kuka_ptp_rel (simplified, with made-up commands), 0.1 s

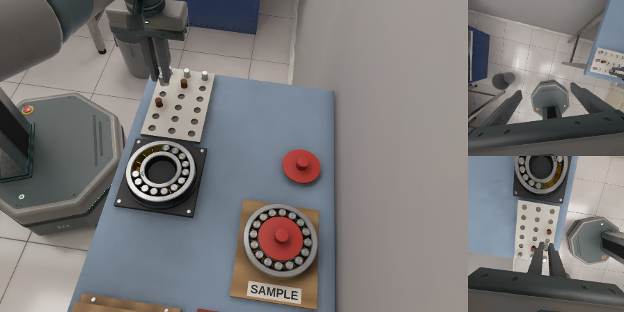R joints 106 61 -114 122 -89 77 -10, 500 -335 74, 1 1 -100, -93 36 0, 13. L joints 109 15 -90 103 -71 91 -92, 520 -14 252, 0 0 -100, 0 -100 0, 128. Torso joints 692. Camera 511 -854 620, 15 48 -87, 97 -23 4

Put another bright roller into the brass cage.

R: PTP_REL {A1 0.96, A2 2.62, A3 -0.84, A4 -0.40, A5 -0.07, A6 0.51, A7 -2.97}
R: GRIP(9.0)
L: PTP_REL {A1 0.02, A2 0.04, A3 0.03, A4 -0.03, A5 0.04, A6 0.03, A7 -0.06}
